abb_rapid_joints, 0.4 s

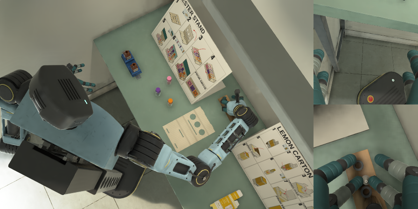R joints -2 42 14 79 68 -70 33, 472 -469 836, 44 30 -85, 57 -82 0, 24, tips 19 -21 131, 19 20 131, -19 12 130, -19 -11 130. L joints -46 -1 19 123 -117 61 -155, 290 209 808, 55 -54 -64, -55 -81 21, 112, tips 19 66 131, 19 -66 131, -19 -66 131, -19 66 131. Torso joints 760. Base. Camera 5 -304 2177, 22 10 -97, 43 -90 0
T_ROB_R: MoveAbsJ [-1.9,42.3,13.5,79.2,67.5,-69.9,33.3], vmax, fine, tool0;
T_ROB_R: g_MoveTo 24.4;
T_ROB_R: Set_thumb [18.6,-20.6,131.3];
T_ROB_R: Set_index [18.6,20.0,131.0];
T_ROB_R: Set_middle [-18.6,11.6,130.5];
T_ROB_R: Set_ring [-18.6,-11.3,130.3];
T_ROB_L: MoveAbsJ [-46.1,-1.2,18.6,122.7,-116.7,60.5,-154.6], vmax, fine, tool0;
T_ROB_L: g_MoveTo 111.7;
T_ROB_L: Set_thumb [18.6,66.1,131.0];
T_ROB_L: Set_index [18.6,-66.1,131.0];
T_ROB_L: Set_middle [-18.6,-66.1,131.0];
T_ROB_L: Set_ring [-18.6,66.1,131.0];
Set_torso [760.0];
Set_base [0.0,0.0,0.0];

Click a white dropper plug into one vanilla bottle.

T_ROB_R: MoveAbsJ [-2.8,43.5,14.9,82.1,68.1,-71.8,35.4], vmax, fine, tool0;
T_ROB_R: g_MoveTo 24.2;
T_ROB_R: Set_thumb [18.6,-20.2,131.4];
T_ROB_R: Set_index [18.6,20.3,131.1];
T_ROB_R: Set_middle [-18.6,-2.9,124.3];
T_ROB_R: Set_ring [-18.6,2.3,124.2];
Set_base [0.0,0.1,0.0];
